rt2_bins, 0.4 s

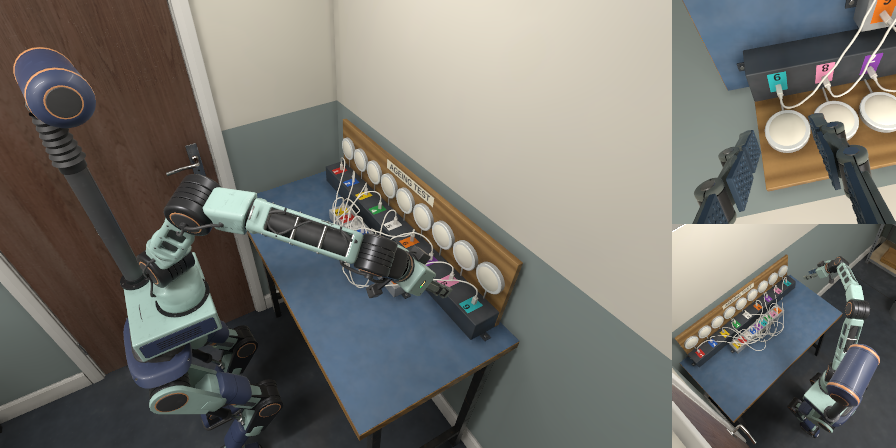R 581 -408 290, 66 9 -75, -12 99 1, 50. Base. Camera 117 -855 1024, 32 67 -66, 89 -46 -4

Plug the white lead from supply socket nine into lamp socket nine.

1 128 128 128 128 128 128 163 128 128 128
